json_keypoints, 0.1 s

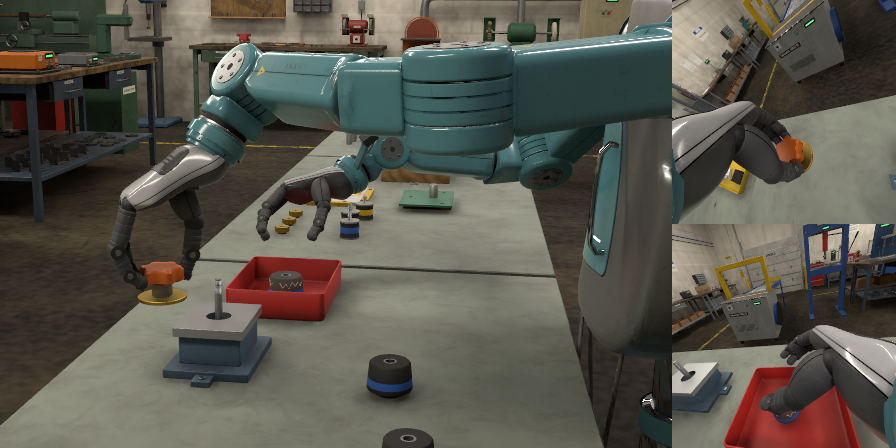R 583 -152 115, 12 78 -61, 99 -14 0, 66, tips 15 7 125, 21 88 126, 4 87 126. L 609 313 179, 0 0 -100, -77 -64 0, 37, tips 16 -20 124, 21 -71 125, 4 -71 126. Base. Camera 240 1224 459, 19 -96 -23, -98 -19 1
{"right": {"points": [569.4, -245.9, 188.4, 541.0, -145.7, 115.0, 625.6, -158.1, 115.3], "thumb": [14.8, 6.8, 124.6], "index": [20.7, 88.0, 125.6], "middle": [3.7, 86.8, 125.7]}, "left": {"points": [609.1, 313.3, 298.8, 587.3, 295.1, 178.8, 630.7, 331.4, 178.8], "thumb": [15.8, -19.7, 124.1], "index": [21.1, -71.3, 125.4], "middle": [4.3, -71.1, 125.5]}, "base": [0.0, 0.0, 0.000]}

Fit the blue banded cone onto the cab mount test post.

{"right": {"points": [552.7, -227.3, 232.3, 518.6, -127.4, 159.0, 610.0, -138.5, 159.2], "thumb": [15.5, 3.4, 124.5], "index": [20.7, 90.8, 125.5], "middle": [3.7, 90.4, 125.6]}, "left": {"points": [609.0, 313.4, 299.3, 593.0, 300.1, 179.3, 624.8, 326.8, 179.2], "thumb": [17.2, -35.7, 121.1], "index": [20.4, -60.8, 123.2], "middle": [4.7, -66.0, 124.4]}, "base": [-0.2, 0.0, 0.000]}
